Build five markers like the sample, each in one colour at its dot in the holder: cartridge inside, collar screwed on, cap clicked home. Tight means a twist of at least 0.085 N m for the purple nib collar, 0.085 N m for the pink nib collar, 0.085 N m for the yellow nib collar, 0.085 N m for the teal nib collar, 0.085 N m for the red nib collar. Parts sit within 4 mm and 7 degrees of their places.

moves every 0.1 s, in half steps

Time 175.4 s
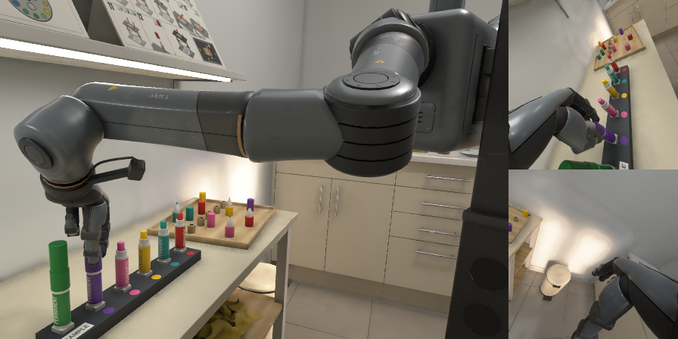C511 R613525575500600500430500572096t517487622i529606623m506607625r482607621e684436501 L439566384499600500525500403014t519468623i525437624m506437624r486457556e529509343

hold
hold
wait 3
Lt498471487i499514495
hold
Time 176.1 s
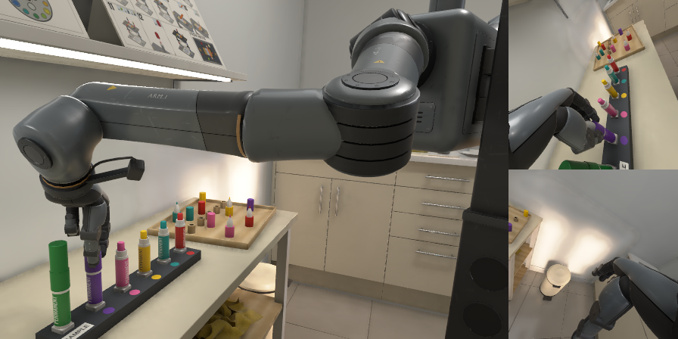C511 R613525575500600500430500572096t517487622i529606623m506607625r482607621e684436501 L439566384499600500524500403015t518468623i525438624m506436624r486457556e529509343

hold
L500498500500512500500
L500498500500520500500
L500498502500514500500
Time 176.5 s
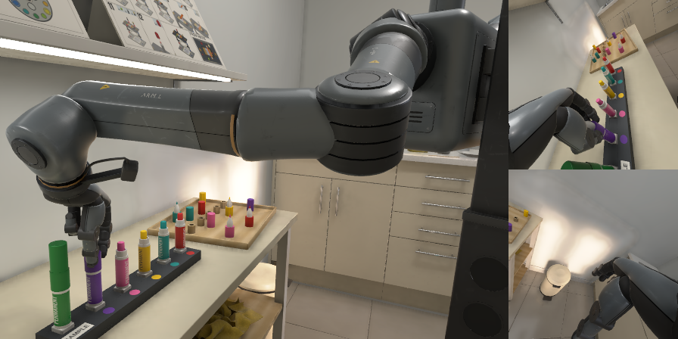C511 R613525575500600500430500572096t517487622i529606623m506607625r482607621e684436501 L439566384499600500516500401014t517468623i525438624m506436624r486457556e527509343

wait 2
Lt499478492i499510497m500514494
L500500500t499492498i500503499m500505498
Lt500501500i500499500m500499500
L500498500t500501500i500499500
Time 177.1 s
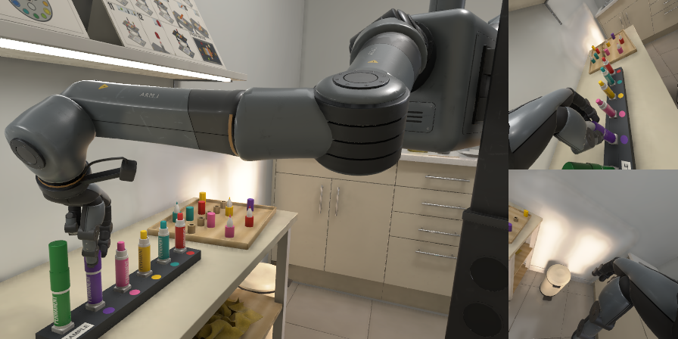C511 R613525575500600500430500572096t517487622i529606623m506607625r482607621e684436501 L439566384499600500515500401017t518469623i525437624m506435625r486457556e527509344

Lt499501500i500498500m500498500
L500498500t499502500i500498500m500498500
L502496500500498500500t499506500i501494500m500495500r500501502
L502494500500492500500t499507500m500495500r500501505
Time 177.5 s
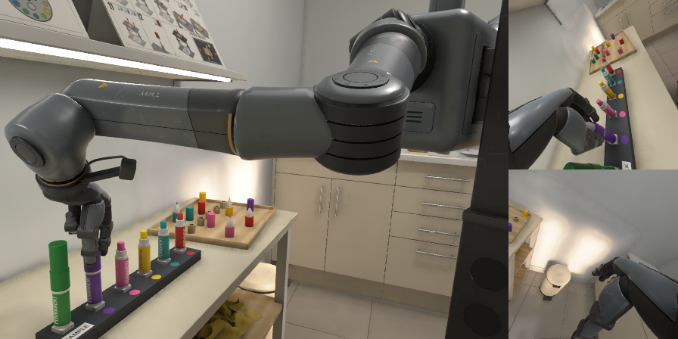C511 R613525575500600500430500572096t517487622i529606623m506607625r482607621e684436501 L439565385499600500516500401023t517472623i525434624m506431625r486457557e527509344

L500492498500488500500m500498500r500501505e508492493
L500486500500486500500t500502500r500501505
L500474500500480500500r500501505
L500464500500474500500r500501504
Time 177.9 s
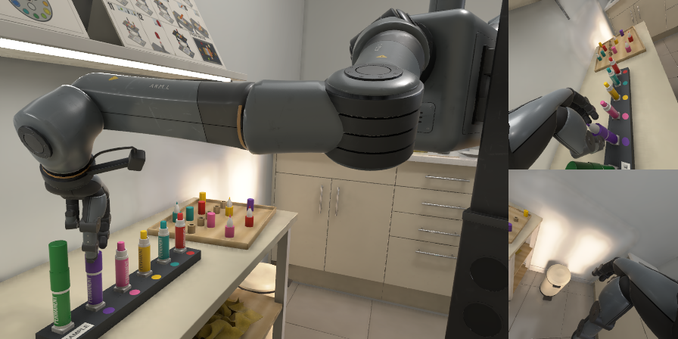C511 R613525575500600500430500572096t517487622i529606623m506607625r482607621e685437501 L440563384499600499525500403031t517477623i526430624m506429625r487459563e530507342

L502454506500478500500r500501503
L505450518500486500500
L510462539500490500500
L514476559500492500500
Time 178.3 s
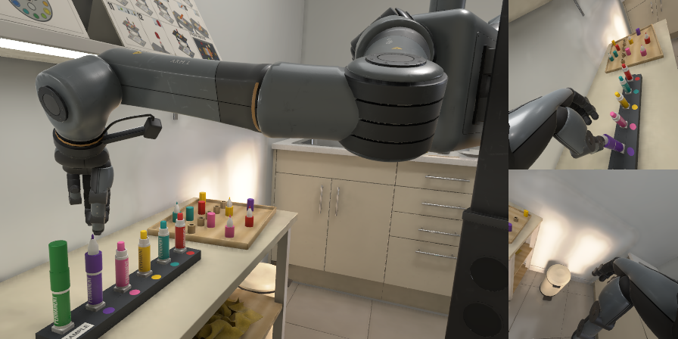C511 R613525575500600500430500572096t517487622i529606623m506607625r482607621e684436501 L441552389499600499539500408031t517477623i526430624m506429625r487460566e533505340

L521492581500490500500e498492498
L526506596500486500500e496490498
L532516600500484500500
L536520600502482500500
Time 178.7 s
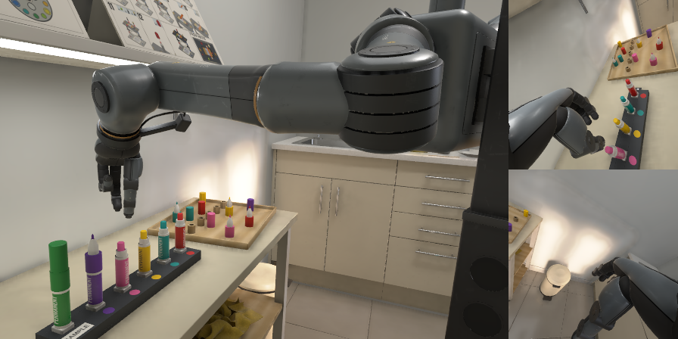C511 R613525575500600500430500572096t517487622i529606623m506607625r482607621e684437501 L446553408500600499548499412031t517477623i526430624m506429625r487460566e532503339

L538522599502480500500
L540522597502480500500
L544522595500480500500
L548522595500478500500
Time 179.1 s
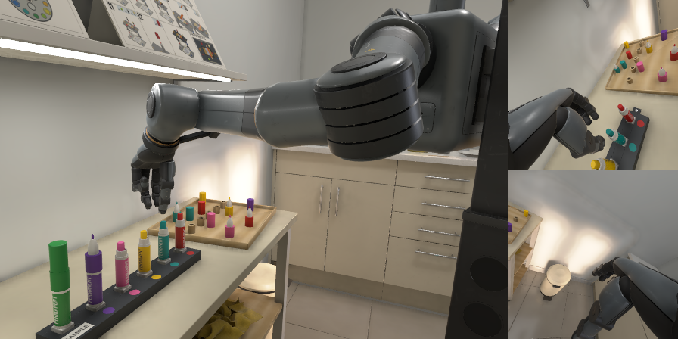C511 R613525575500600500430500572096t517487622i529606623m506607625r482607621e684437501 L455557430500600499561499421031t517477623i526430624m506429625r487460566e528506342

L550522593502478502500
L552520592502478502500
L554520590500478500500
L557522588500480500500
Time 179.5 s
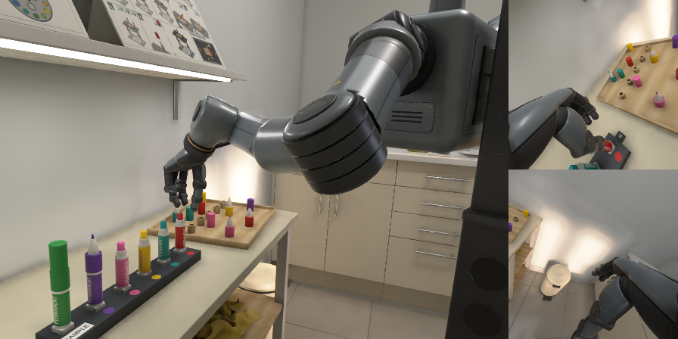C511 R613525575500600500430500572096t517487622i529606623m506607625r482607621e684437501 L467562450500600499573500432031t517477623i526430624m506429625r487460566e521517350

L559524586502482500500
L563522584502482500500
L563520578500486500500
L562518572500488500500
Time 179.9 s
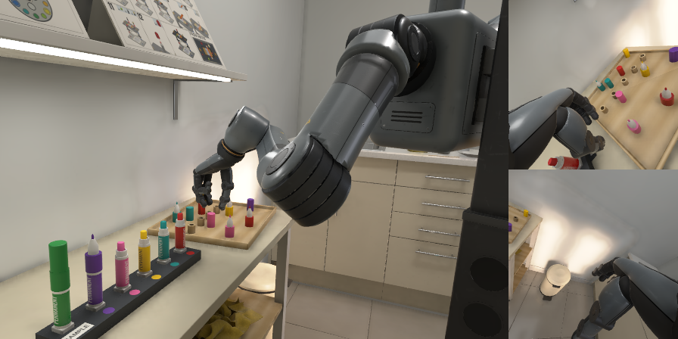C511 R613525575500600500430500572096t517487622i529606623m506607625r482607621e684437501 L479566466500600500581500442031t517477623i526430624m506429625r487460566e517531365

L550516557500492500500
L536512538500496500500
L519506519
L506502504
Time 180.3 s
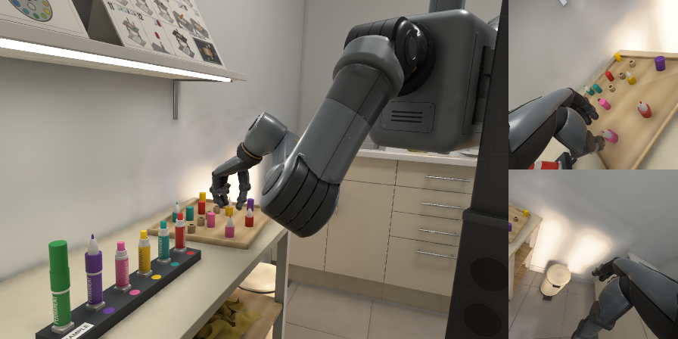C511 R613525575500600500430500572096t517487622i529606623m506607625r482607621e684437501 L489570477499600499584500446031t517477623i526430624m506429625r487460566e518538375

hold
L500500500
L500502500
L500516500500498500500
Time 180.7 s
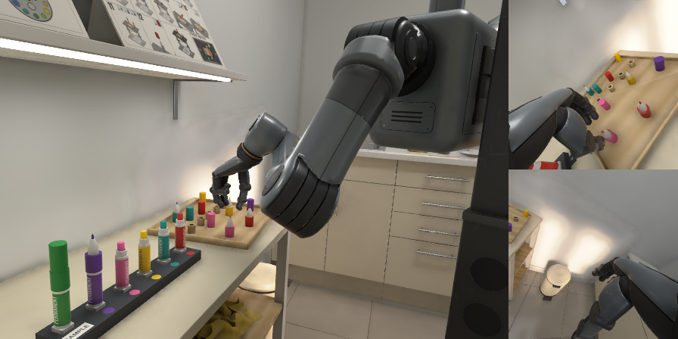C511 R613525575500600500430500572096t517487622i529606623m506607625r482607621e684437501 L489570477499600500584500446031t517477623i526430624m506429625r487460566e518538375

L498536500
L498552500502498500500
L498560500
L500554500
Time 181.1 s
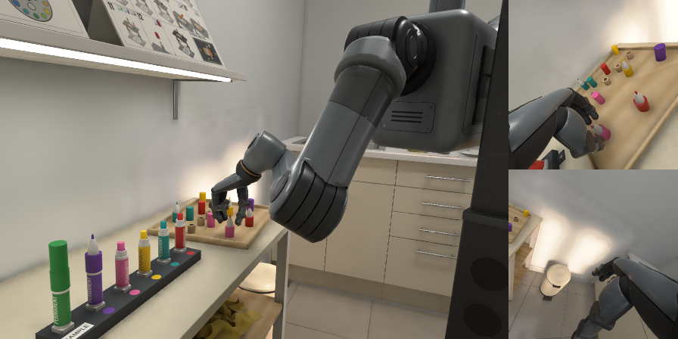C511 R613525575500600500430500572096t517487622i529606623m506607625r482607621e684437501 L488580477499600500585501447031t517477623i526430624m506429625r487460566e521540374

L502538500
L500518500
L500506500
hold
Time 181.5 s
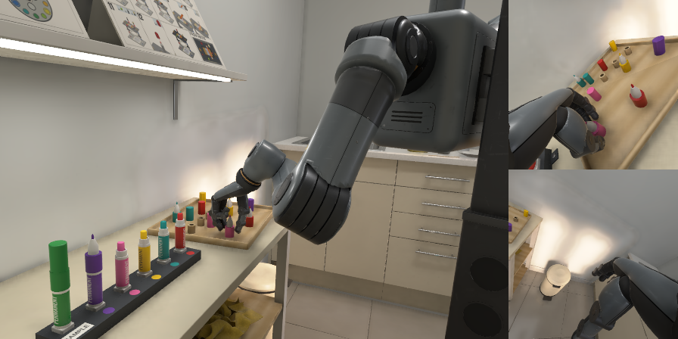C511 R613525575500600500430500572096t517487622i529606623m506607625r482607621e684437501 L488585477499600500585501447031t517477623i526430624m506429625r487460566e522540374

hold
Lt500498500i500501500m500503499
L498500500500502500500t500495500i500503500m500506499
Li500503501m500505500
Lt500496500i500503500m500504500
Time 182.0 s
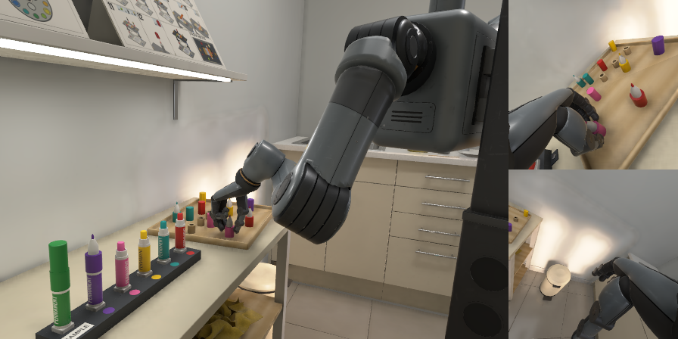C511 R613525575500600500430500572096t517487622i529606623m506607625r482607621e684437501 L488585477499600500584501446023t517473623i525433625m506435624r487460566e522540374

L500500500t500497500i500504500m500503500
Lt500497500i500505500
Li500501500m500501500
L500496500t501493498i500502499m500503499r500500498
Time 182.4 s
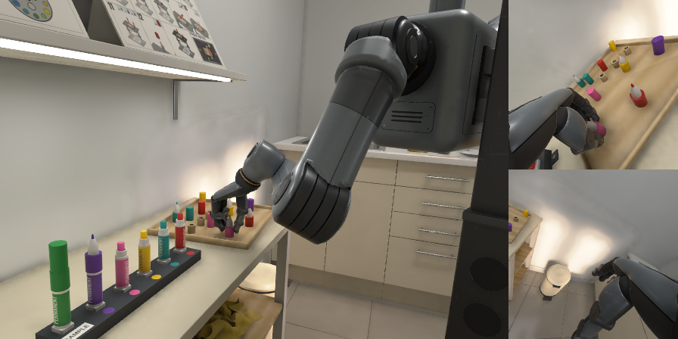C511 R613525575500600500430500572096t517487622i529606623m506607625r482607621e684437501 L488585477499600500584501446020t517472624i525435625m506436625r487460566e522540374

L496478498500498500500t501488497i500504499m500505498r500500497e488494499
L486456493500496500500t501488496i500505498
L465444480500490500500t501488496i499507498m500507497r500500497
L446442466500484500500t501489497m500508497r500500497
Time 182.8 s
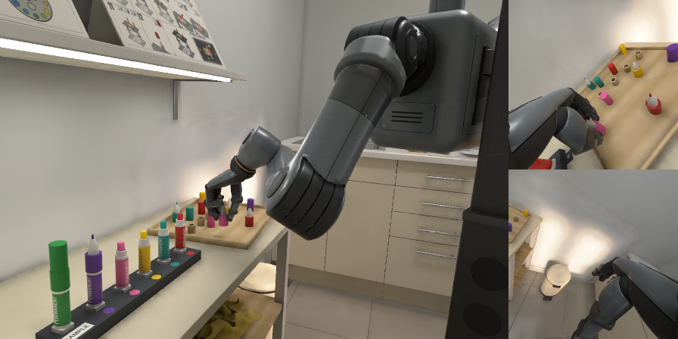C511 R613525575500600500430500572096t517487622i529606623m506607625r482607621e685437501 L483576474499600501587501451017t517469623i525435624m506437624r487460562e519538373

L431450453498474500500
L423460443498468500500t500488497i499507498r500500497
L426468439500464500500t501485496i499508498e497488488
L434476440500462500500t501483495m500508497r500499497e499490492
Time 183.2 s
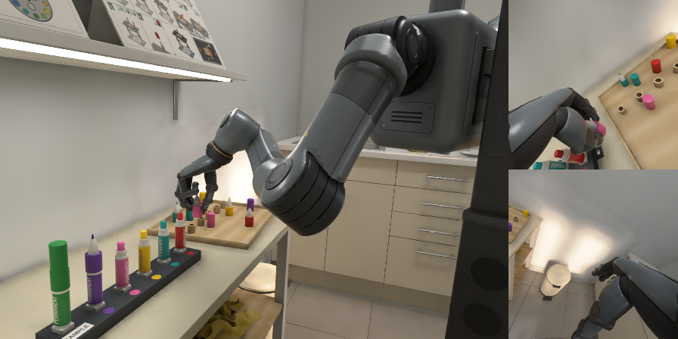C511 R613525575500600500430500572096t517487622i529606623m506607625r482607621e685437501 L467567462500600501597500474016t517470623i525436624m506437624r487460559e518536370

L440478438498462500500e500496494
L446480438498462500500t501484495i499509498e502498496
L452480437498462502500r500499499e504500496
L458480435498462502500e504500496
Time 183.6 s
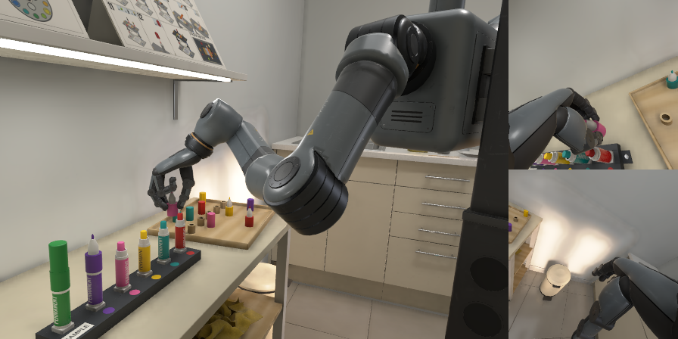C511 R613525575500600500430500572096t517487622i529606623m506607625r482607621e685436501 L455563448500600500600500503016t517469623i525436625m506437624r487458557e519535369

L462480431500462500500e504500494
L466480430500462500500
L471480428498462500500t501485495i499508497r500499499
L475478424498462500500
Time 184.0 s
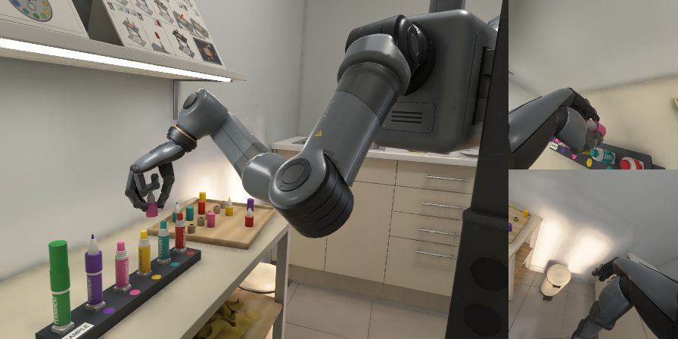C511 R613525575500600500430500572096t517487622i529606623m506607625r482607621e685437501 L448558433500600500595500531016t517469623i525436624m506437624r486457556e520535367

L479478420498462500500
L484478413498462500500
L488480405498462500500e519494479
L492484401498464502500
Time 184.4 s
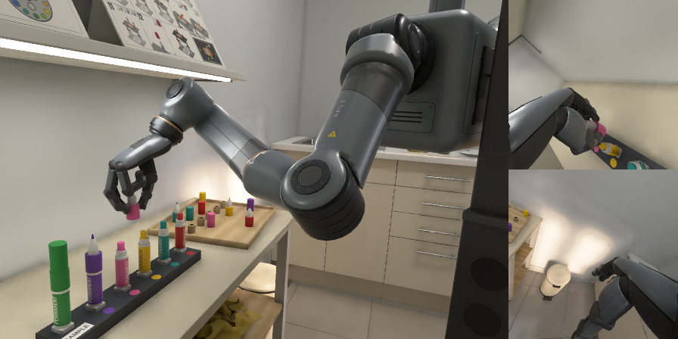C511 R613525575500600500430500572096t517487622i529606623m506607625r482607621e685437501 L445554413500600500582500557016t517469623i525436624m506437624r486457556e524535365

L498498410498472502500
L503512426498480500500
L503522454498488500500
L501526480
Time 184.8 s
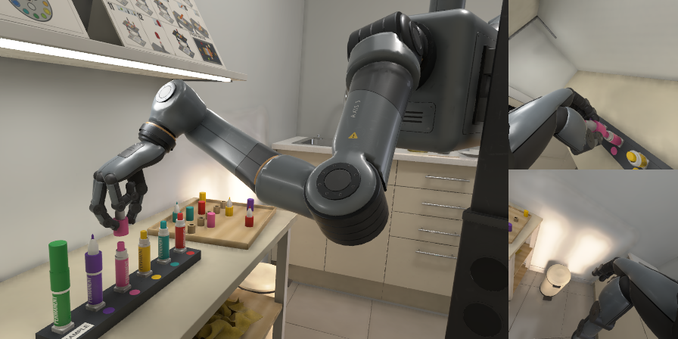C511 R613525575500600500430500572096t517487622i529606623m506607625r482607621e684437501 L445557399500600500574500567016t517469623i525436624m506437624r486457556e531535361

L500516494500498500500
hold
hold
L502506502498500502500
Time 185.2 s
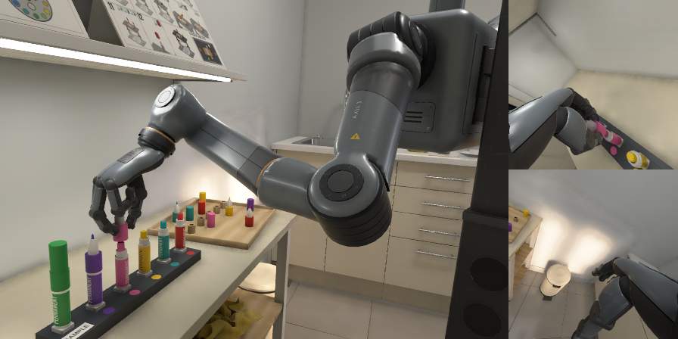C511 R613525575500600500430500572096t517487622i529606623m506607625r482607621e684437501 L445558399500600500573500568016t517469623i525436624m506437624r486457556e532535361

L504512504496500502500
L504518504
L502520502
L500520500
